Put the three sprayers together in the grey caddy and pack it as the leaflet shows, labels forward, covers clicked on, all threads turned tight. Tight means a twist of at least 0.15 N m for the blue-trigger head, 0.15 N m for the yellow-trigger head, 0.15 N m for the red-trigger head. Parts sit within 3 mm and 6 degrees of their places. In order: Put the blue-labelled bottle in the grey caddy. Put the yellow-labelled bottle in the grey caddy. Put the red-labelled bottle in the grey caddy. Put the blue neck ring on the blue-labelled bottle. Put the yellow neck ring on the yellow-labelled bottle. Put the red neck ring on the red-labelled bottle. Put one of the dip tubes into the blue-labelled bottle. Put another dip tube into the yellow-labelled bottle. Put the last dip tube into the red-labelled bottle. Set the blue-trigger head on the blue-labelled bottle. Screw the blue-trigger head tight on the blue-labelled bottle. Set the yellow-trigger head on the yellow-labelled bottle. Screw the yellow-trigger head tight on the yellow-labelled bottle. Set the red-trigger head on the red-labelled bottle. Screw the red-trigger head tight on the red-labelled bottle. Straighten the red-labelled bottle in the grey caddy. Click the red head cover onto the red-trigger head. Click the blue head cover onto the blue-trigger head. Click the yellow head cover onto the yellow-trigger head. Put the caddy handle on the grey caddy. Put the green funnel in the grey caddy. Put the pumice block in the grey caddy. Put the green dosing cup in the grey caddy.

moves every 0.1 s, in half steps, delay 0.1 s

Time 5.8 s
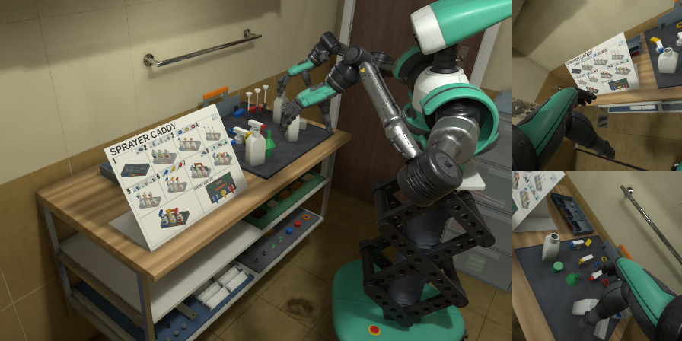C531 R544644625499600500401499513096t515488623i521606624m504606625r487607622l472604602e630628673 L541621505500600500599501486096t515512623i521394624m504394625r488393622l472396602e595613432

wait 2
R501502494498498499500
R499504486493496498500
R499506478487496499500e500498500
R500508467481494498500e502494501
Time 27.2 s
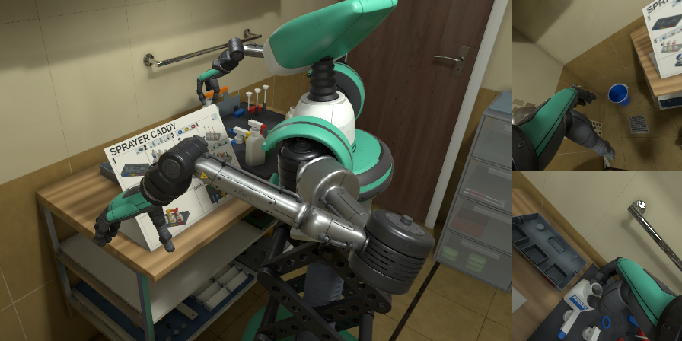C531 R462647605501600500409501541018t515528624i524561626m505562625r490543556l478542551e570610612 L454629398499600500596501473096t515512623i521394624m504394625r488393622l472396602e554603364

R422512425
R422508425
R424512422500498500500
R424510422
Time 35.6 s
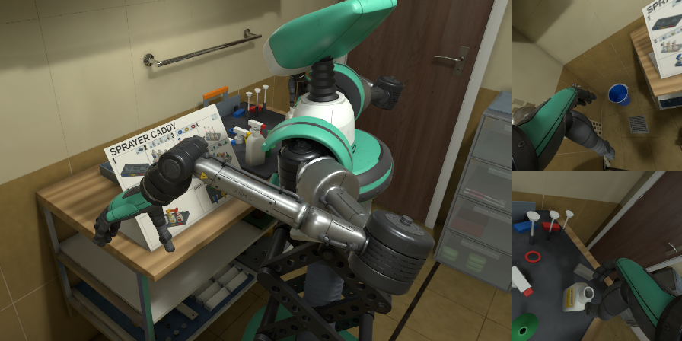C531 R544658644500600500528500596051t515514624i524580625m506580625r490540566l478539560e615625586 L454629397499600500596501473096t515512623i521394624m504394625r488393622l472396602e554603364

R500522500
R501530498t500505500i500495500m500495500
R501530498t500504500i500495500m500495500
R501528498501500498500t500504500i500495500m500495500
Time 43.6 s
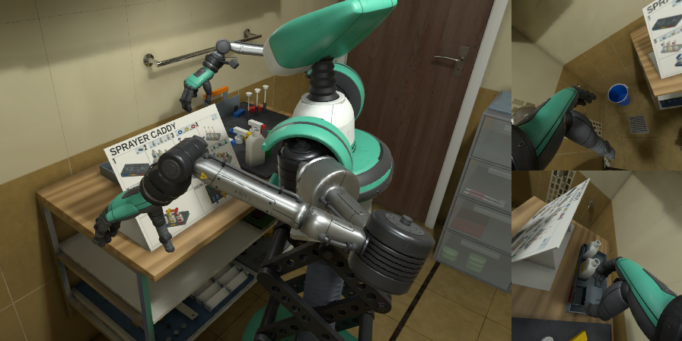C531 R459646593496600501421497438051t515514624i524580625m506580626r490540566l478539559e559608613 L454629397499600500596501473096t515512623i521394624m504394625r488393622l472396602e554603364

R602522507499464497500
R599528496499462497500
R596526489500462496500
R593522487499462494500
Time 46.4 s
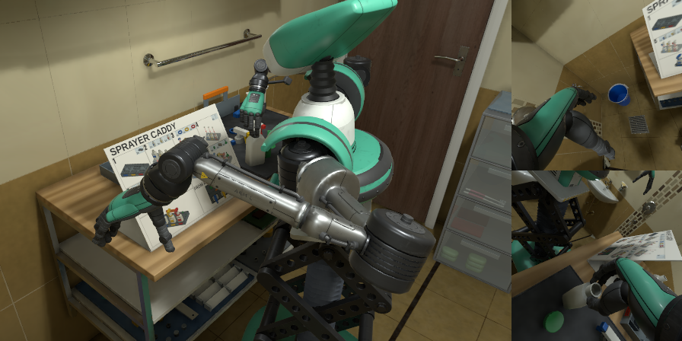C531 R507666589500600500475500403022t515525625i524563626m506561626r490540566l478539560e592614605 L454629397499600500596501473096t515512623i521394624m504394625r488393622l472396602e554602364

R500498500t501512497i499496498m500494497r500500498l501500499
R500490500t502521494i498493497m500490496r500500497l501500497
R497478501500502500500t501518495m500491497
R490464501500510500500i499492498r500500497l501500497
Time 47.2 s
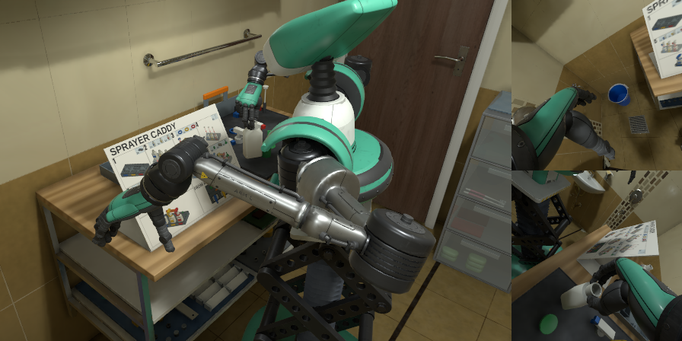C531 R502659589501600500456500410019t516527624i524562625m506561626r490540561l480540554e592614605 L454629397499600500596501473096t515512623i521394624m504394625r488393622l472396602e554602364

R450496504502558501500t501520494i498491497m500489495r500501497l500500498
R453496504502558501500t501522493i498490496l500501498
R451496502502560501500t501523492i498489496m499488494
R451498503502560501500r499501498l500501499
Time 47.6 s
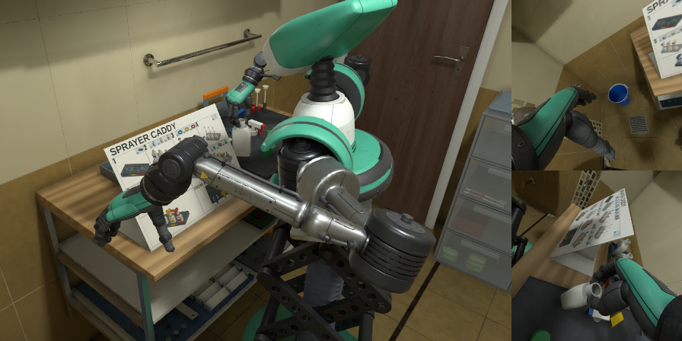C531 R492658590501600500423501436019t515527624i524561625m507560626r490541558l479540552e592614605 L454629398499600500596501473096t515512623i521394624m504394625r488393622l472396602e554602364

R451498503502558501500i498490497l500501499
R450496504502558501500
R450496504502560501500m499488495r500502499
R451496503503560502500
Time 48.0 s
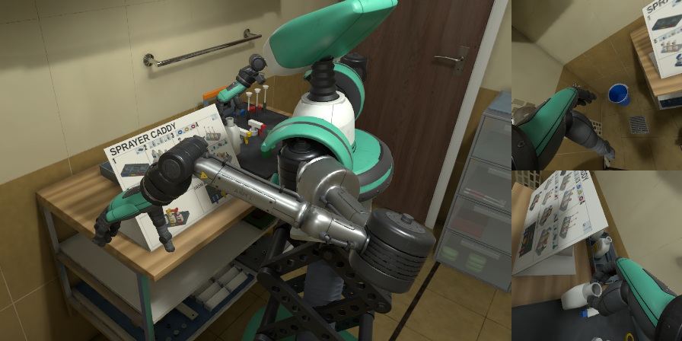C531 R482657591501600499403501474019t515528624i524562625m506560625r490542556l478541551e589612607 L454629397499600500596501473096t515512623i521394624m504394625r488393622l472396602e554602364

R451498502503560502500
R450496504502560501500
R450496504502560501500
R450498504503558499500
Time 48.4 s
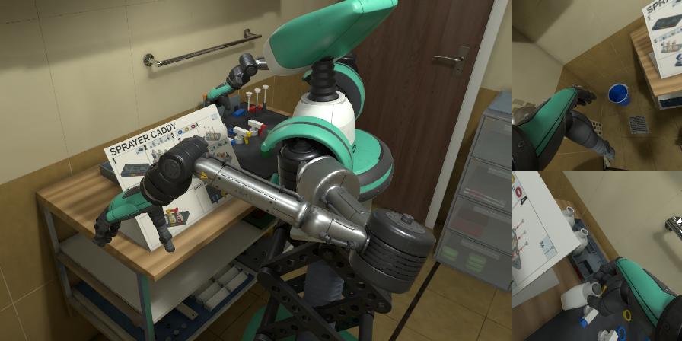C531 R472656591500600499401500517019t516528624i523562625m506560626r490543556l478541551e580611610 L454629397499600500596501473096t515512623i521394624m504394625r488393622l472396602e554602364

R450498504503558499500
R450496504503560499500e411494510
R451496502503560499500e410490505
R451494503504560500500e407486498
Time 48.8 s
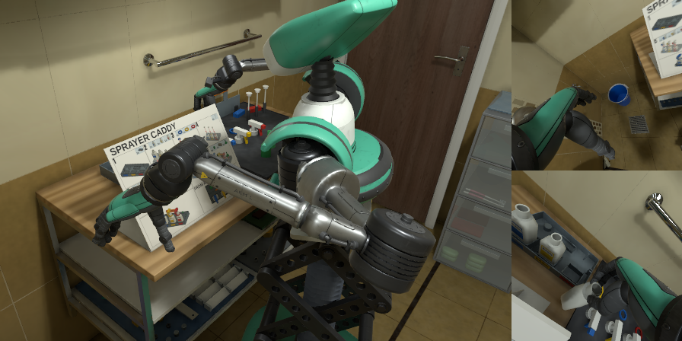C531 R461656592500600499417501556019t516528624i523562625m506560626r490543556l478541551e564611613 L454629398499600500596501473096t515512623i521394624m504394625r488393622l472396602e554602364

R451496503503558499500e402488491
R450496504503558499500e404488484
R450498504503558499500
R450494504503560499500
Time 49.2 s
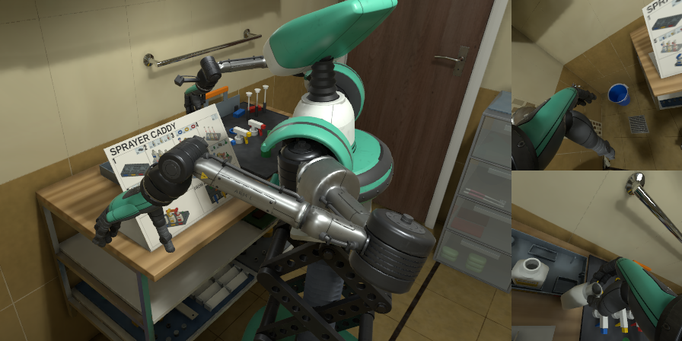C531 R451655593500600499448501585019t516528624i523562625m506560626r490543556l478541551e544608611 L454629398499600500596501473096t515512623i521394624m504394625r488393622l472396602e554602364

R454498502503556499500
R462504500502546501500
R474510500502532501500t500522493i499488496l500501500
R487512501502516501500
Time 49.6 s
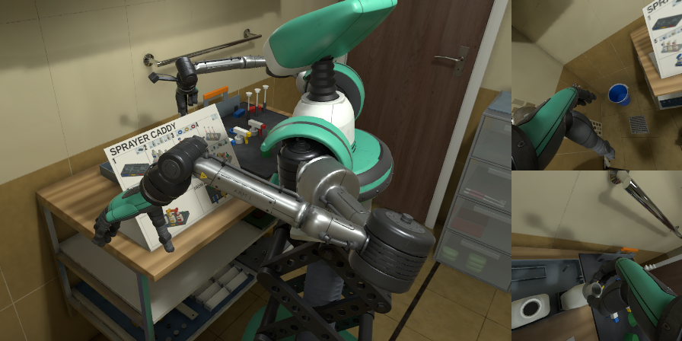C531 R442655593500600500482500598019t515528624i523562625m506560626r490543556l478541551e527608605 L454630397499600500596501473096t515512623i521394624m504394625r488393622l472396602e554602364

R497512501t500515496i499492497m500491496
R502508501500500500500
Ri498493498
hold
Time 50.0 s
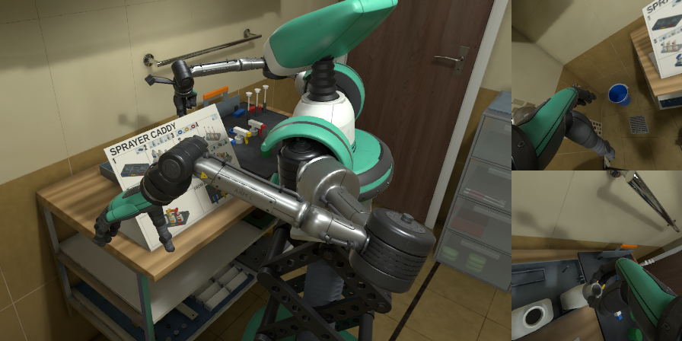C531 R441658594500600500487500599019t514527624i524561625m506560626r490543556l478542551e524609603 L454629398499600500596501473096t515512623i521394624m504394625r488393622l472396602e554602364

hold
R504506500503500499500
R507514500504500498500
R506518501
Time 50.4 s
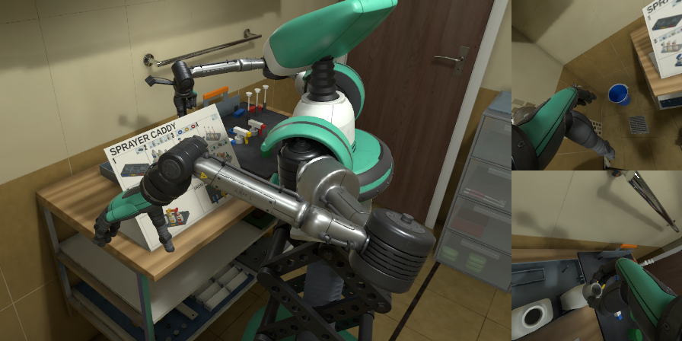C531 R442659593500600501487499599019t514527624i524561625m506561626r490543556l478542551e524609603 L454629397499600500596501473096t515512623i521394624m504394625r488393622l472396602e554602364

R502518501
R500512500
hold
hold
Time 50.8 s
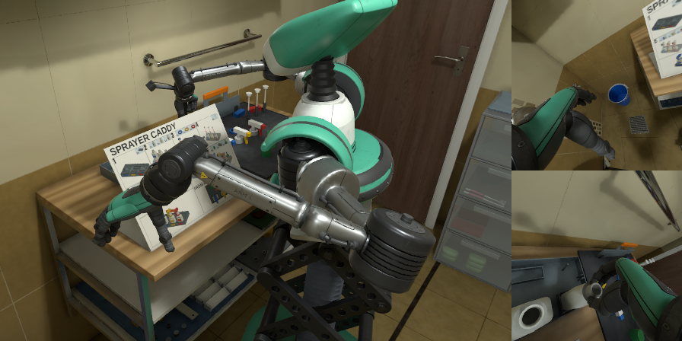C531 R442662594501600502487498599019t514527624i524561625m506561626r490543556l478542551e524610603 L454629398499600500596501473096t515512623i521394624m504394625r488393622l472396602e554602364

hold
R500510500
R499520502500498500500
R499526502e498502499
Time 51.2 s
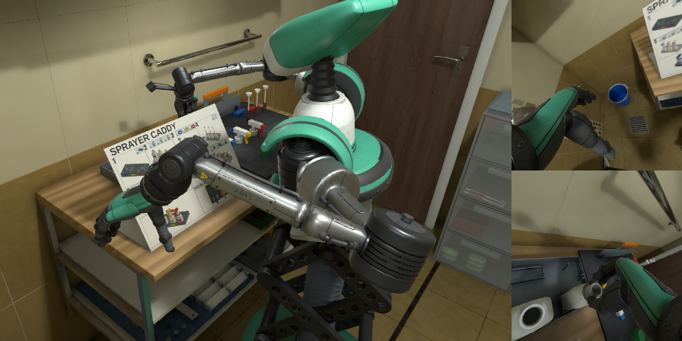C531 R442663594501600502486498599019t514527624i524561625m506561626r490543556l478542551e524611603 L454629397499600500596501473096t515512623i521394624m504394625r488393622l472396602e554602364

R500522500t502516496
R501512498
R501506498
R500500500
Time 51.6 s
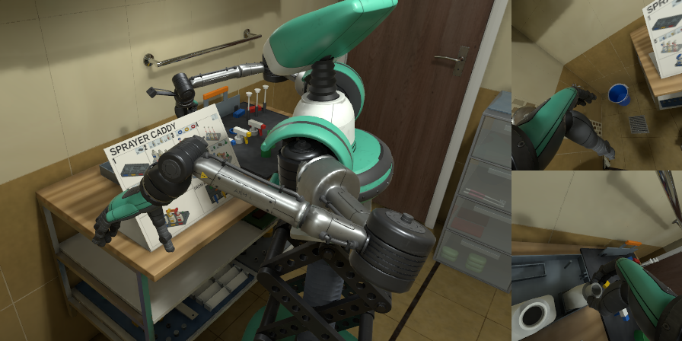C531 R442667594501600502486498599019t515527624i524561625m506560626r490543556l478542551e523611603 L454629397499600500596501473096t515512623i521394624m504394625r488393622l472396602e554602364

hold
Rt501513497i499494498m500493497
Rt500504499i500498499m500498499
R500498500t500499500i500501500m500501500
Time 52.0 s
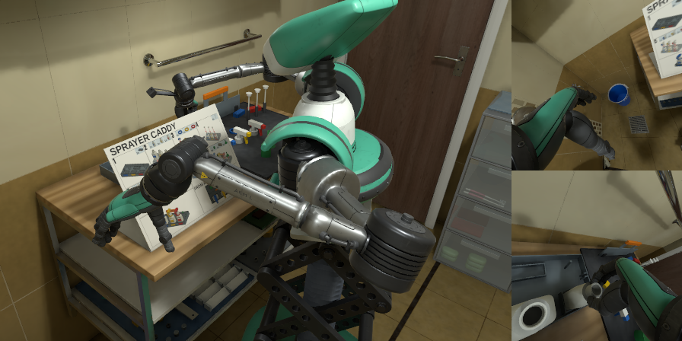C531 R442667594501600502486498599020t515526624i524561625m506560626r490543556l478542551e523611603 L454629397499600500596501473096t515512623i521394624m504394625r488393622l472396602e554602364

Rt500499500i500502500m500501500
Rt500499500i500502500m500502500
R500498500t500498500i500502500m500502500
R500494500t500495500i500506500m500507500r500499501l500499501
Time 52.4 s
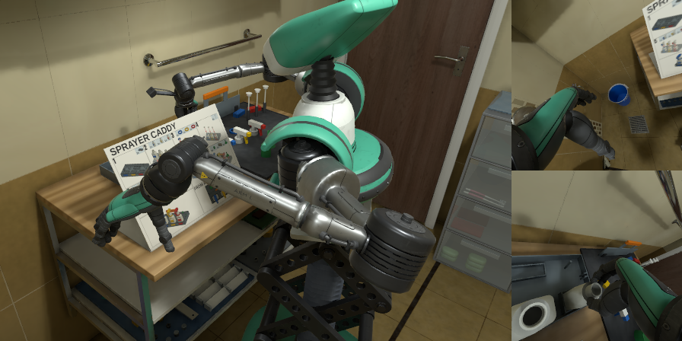C531 R442667594501600502486498599024t515524624i524564625m506563626r490543556l478542551e523611603 L454629397499600500596501473096t515512623i521394624m504394625r488393622l472396602e554602364

R500470500t500492500i500510500m500512499r500499502
R500450500t500495500m500510499r500498506l500499504
R500460500t500499500r500499504l501498506
Rr500499506
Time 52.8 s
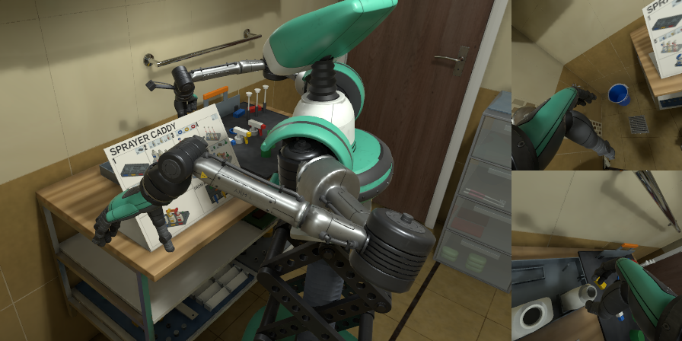C531 R442660594501600502486498599041t514518624i524573625m506574625r490541560l478541553e524610603 L454629397499600500596501473096t515512623i521394624m504394625r488393622l472396602e554602364

Rr500499505l500500503
Rr500498503l500500502
Rr500500501
Rt501497501i499505501m500495498
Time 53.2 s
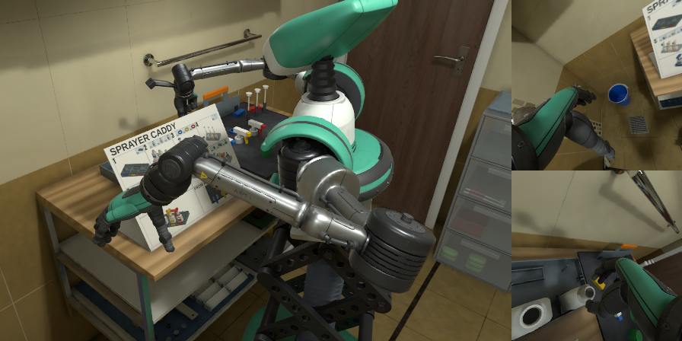C531 R442660594501600502486498599041t515519624i524574625m506575625r490540565l478540558e524609603 L454629398499600500596501473096t515512623i521394624m504394625r488393622l472396602e554602364

Rt500487502i496515502m499481487
Rt500477500i495525500m499473471r500500501
Rt500474498i494524498m500476457l501500501
Rt500481497i494516497
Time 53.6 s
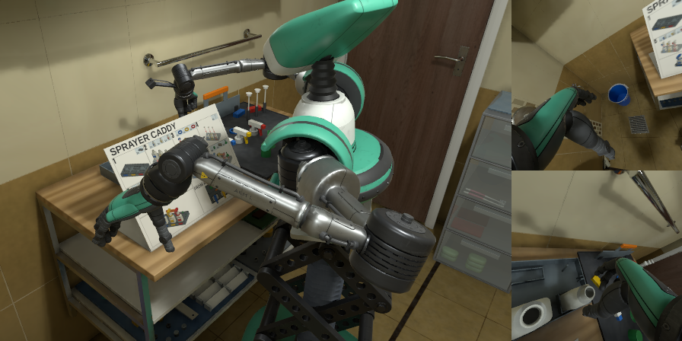C531 R442660594501600502486498599055t515502626i520594627m505551603r490540565l478540559e524609603 L454629397499600500596501473096t515512623i521394624m504394625r488393622l472396602e554602364

Rm501499483r500500501
Rm501500492
hold
R500500504500498500500t501502501i500497501
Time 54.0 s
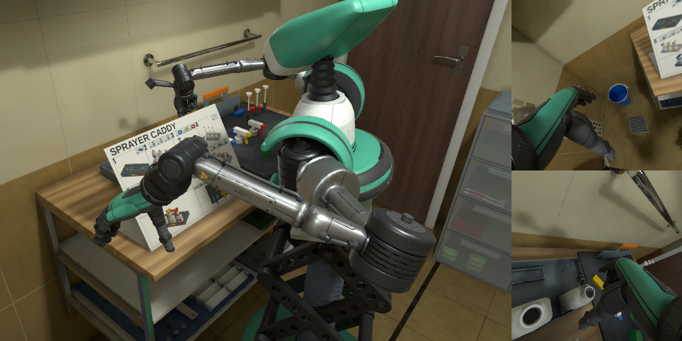C531 R442660594501600502486498599071t515488623i515604624m506545576r490540566l479540559e524609603 L454629397499600500596501473096t515512623i521394624m504394625r488393622l472396602e554602364

R498504525500488500500t500508501i500492501m500499499
R497510550500476500500t500511501i500488501
R498518579497462501500t500513501i500491500
R497522599497452501500i500495498
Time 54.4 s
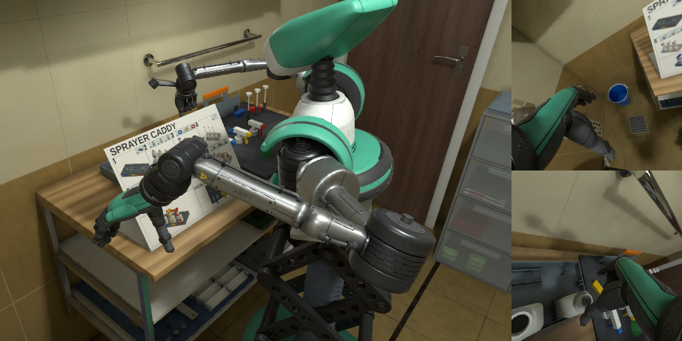C531 R441661600501600502474498597057t515496624i515592627m506543574r490540566l479540559e527610605 L454630397499600500596501473096t515512623i521394624m504394625r488393622l472396602e554602364

R503518608499444502500i500494490e575502528
R514516606500440500500t499506498i500489483e581500525
R524500598499438502500t500507494i501491484
R535484588499438502500t500510487i500497493
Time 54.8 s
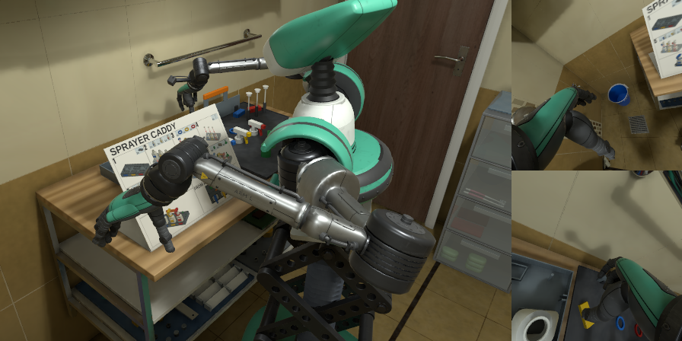C531 R442664622501600501438500578043t515504624i515580613m506543574r490540566l479540559e541610610 L454630398499600500596501473096t515512623i521394624m504394625r488393622l472396602e554603364

R547476576498438503500t501512488i500499501
R555474567498438503500t500513499i501491497m500500498r500500498l500500498
R560484559499438502500t499498499i500499498m499500500r499500500l500499500
R565500555497438501500t500500496i500501500r499500500
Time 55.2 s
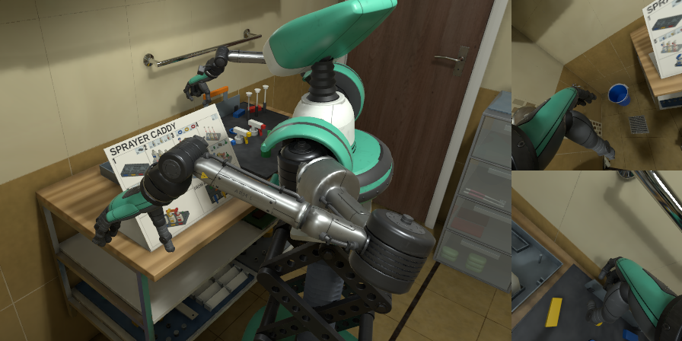C531 R452660638500600501410499544026t516518615i516574608m506543573r490540565l479540559e557611613 L454629397499600500596501473096t515512623i521394624m504394625r488393622l472396602e554603364

R571526549497438501500t500497492i499505500m500500501r500500501
R578548542497440501500i500502499
R577566532499446502500t500500497
R574576525500450500500
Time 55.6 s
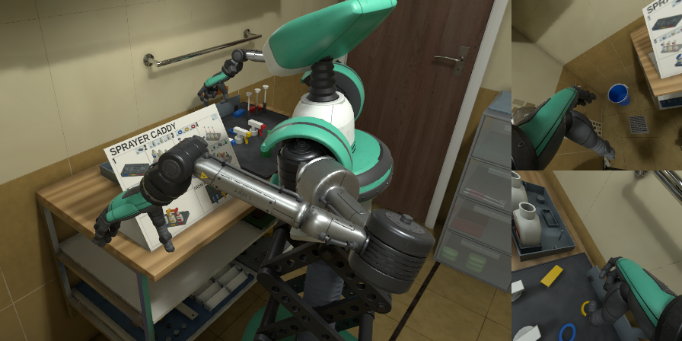C531 R467667647500600500400500502031t516515608i516578608m506543574r490540566l479539559e566612612 L454629398499600500596501473096t515512623i521394624m504394625r488393622l472396602e554603364

R572584521498452499500
R567584518498456499500
R554570512500466500500
R538554507500476500500
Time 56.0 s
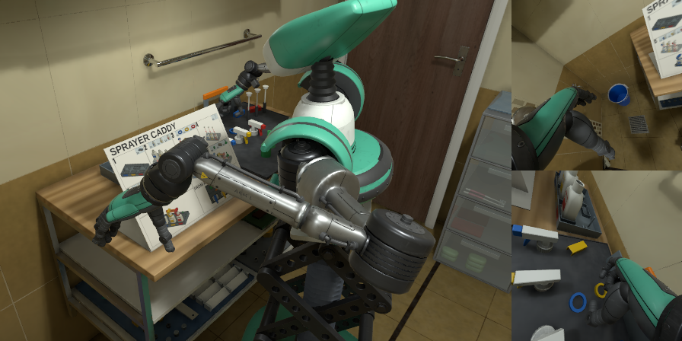C531 R481684652500600500404500470030t516516607i516578607m506543574r490540566l479539559e567615612 L454629398499600500596501473096t515512623i521394624m504394625r488393622l472396602e554603364

R521536504500486500500
R506520501
R500508500
hold
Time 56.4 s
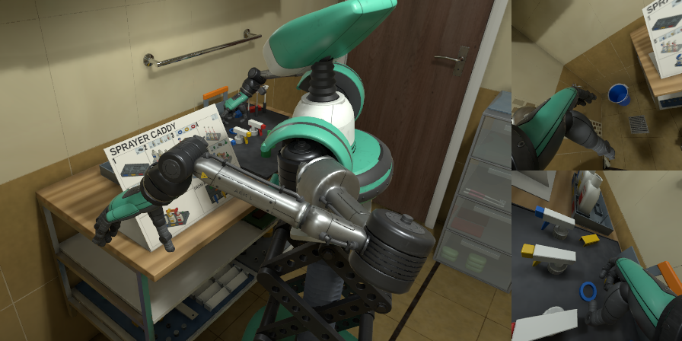C531 R485691653500600500407500462030t516516607i516578607m506543574r490540566l479539559e565616612 L454629397499600500596501473096t515512623i521394624m504394625r488393622l472396602e554603364

hold
hold
hold
hold
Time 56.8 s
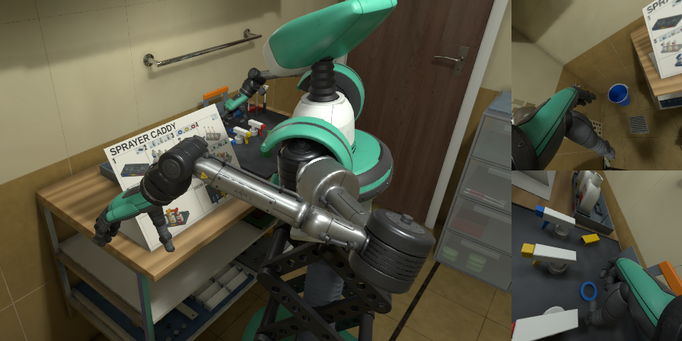C531 R485691653500600500407500462030t516516607i516578607m506543574r490540566l479539559e565616612 L454629397499600500596501473096t515512623i521394624m504394625r488393622l472396602e554603364

R500498500
hold
hold
hold
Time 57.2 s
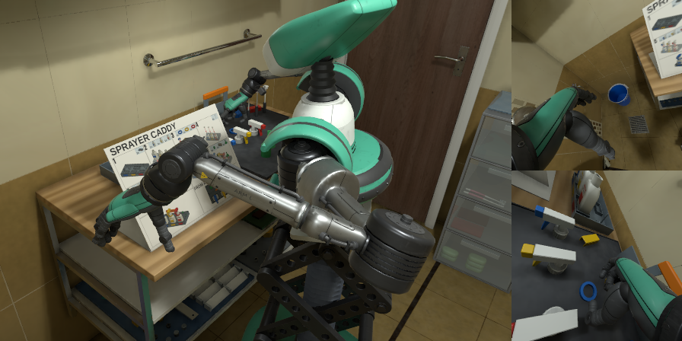C531 R485691653500600500407500462030t516516607i516578607m506543574r490540566l479539559e565616612 L454629397499600500596501473096t515512623i521394624m504394625r488393622l472396602e554603364

R499510497
R500520496
R500528496
R501530498
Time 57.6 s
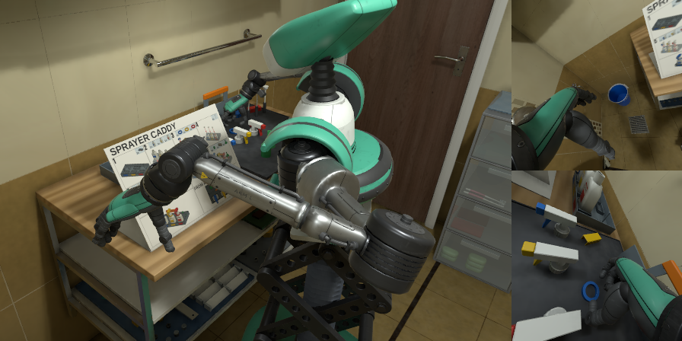C531 R485693652500600500407500462030t516516607i516578607m506543574r490540566l479539559e565617612 L454629397499600500596501473096t515512623i521394624m504394625r488393622l472396602e554603364

R501528498
R498522499
R500512500
R500504500
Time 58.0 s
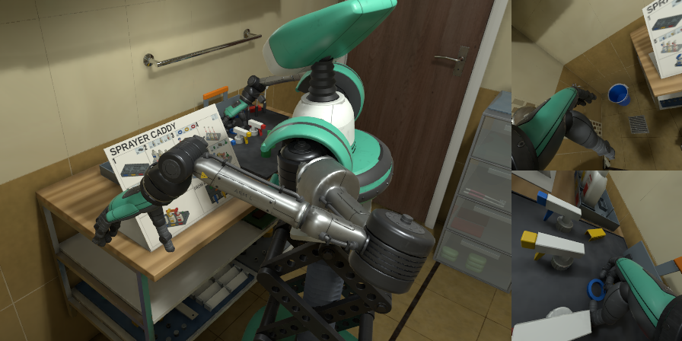C531 R485699652500600500407500462030t516516607i516578607m506543574r490540566l479539559e563619612 L454629398499600500596501473096t515512623i521394624m504394625r488393622l472396602e554603364

hold
hold
Rt500502499i500497500
Rt501504499i501495500
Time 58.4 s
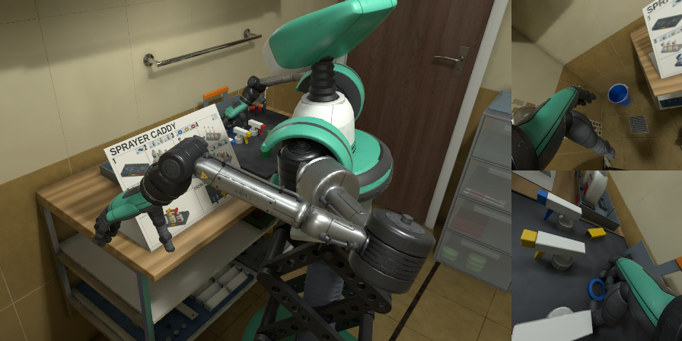C531 R485699652500600500407500462030t516516607i516578607m506543574r490540566l479539559e563619612 L454629397499600500596501473096t515512623i521394624m504394625r488393622l472396602e554603364

hold
Rt501505500i501495500
Ri500495500
Rt500499500i500499500
